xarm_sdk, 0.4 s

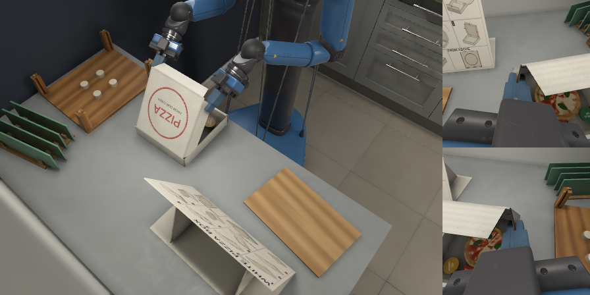R 488 -162 202, 85 15 -51, 27 -95 17, 2. L 484 81 201, 85 -11 -52, -24 -96 -18, 2. Base. Camera 1037 616 1109, -42 -37 -83, -65 76 -1
right.set_servo_cartesian([487.8, -161.5, 201.7, 161.6, -57.4, 31.8])
right.set_gripper_position(20)
left.set_servo_cartesian([483.7, 80.6, 201.5, -161.1, -56.9, -29.8])
left.set_gripper_position(21)
base.move(0.0, 0.0, 0.0)

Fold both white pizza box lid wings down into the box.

right.set_servo_cartesian([477.8, -148.0, 192.0, 188.2, -63.0, -11.4])
right.set_gripper_position(0)
left.set_servo_cartesian([473.9, 66.2, 190.5, -187.1, -62.7, 12.9])
left.set_gripper_position(4)
base.move(-0.1, -0.1, 0.0)
